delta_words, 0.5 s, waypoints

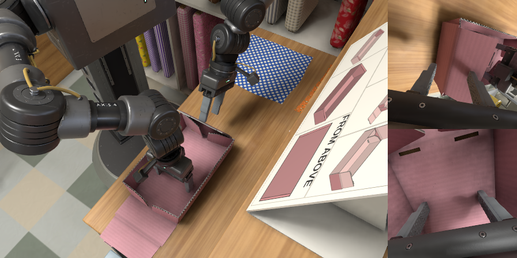R -120 873 432, 0 100 0, -83 0 56, 88. L -18 786 582, -28 86 -42, -49 -50 -71, 57. Base. Camera 887, -6 83 56, 100 8 0

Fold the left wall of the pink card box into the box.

R right 1 down 10 tipaway 0 L left 9 down 18 near 16 tipaway 0
